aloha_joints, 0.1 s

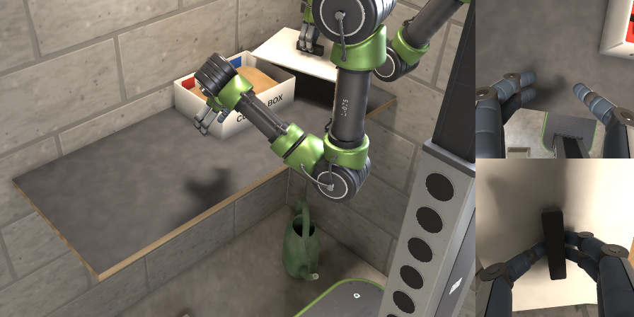R joints 0 20 95 -36 -101 -117, 589 -276 161, -1 5 -100, -28 96 5, 15, tips 0 -16 144, 12 17 146, -12 17 146. L joints 17 -10 130 45 -103 87, 450 245 172, 37 4 -93, 10 -100 0, 46, tips 0 32 145, 12 -31 147, -12 -31 147. Torso joints 694. Base. Camera -482 1003 1025, 58 -52 -63, -66 -75 1
[0.301, -0.167, 2.266, 0.782, -1.799, 1.527, 0.36, 0.000, 0.032, 0.145, 0.012, -0.031, 0.147, -0.012, -0.031, 0.147, -0.004, 0.350, 1.661, -0.635, -1.761, -2.050, 0.12, 0.000, -0.016, 0.144, 0.012, 0.017, 0.146, -0.012, 0.017, 0.146, 0.694, 0.000, 0.000, 0.000]

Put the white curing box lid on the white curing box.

[0.302, -0.168, 2.267, 0.782, -1.799, 1.526, 0.36, 0.000, 0.032, 0.145, 0.012, -0.031, 0.147, -0.012, -0.031, 0.147, -0.036, 0.328, 1.705, -0.598, -1.714, -2.155, 0.01, 0.000, 0.012, 0.128, 0.012, -0.007, 0.135, -0.012, -0.007, 0.135, 0.695, 0.000, 0.000, 0.000]
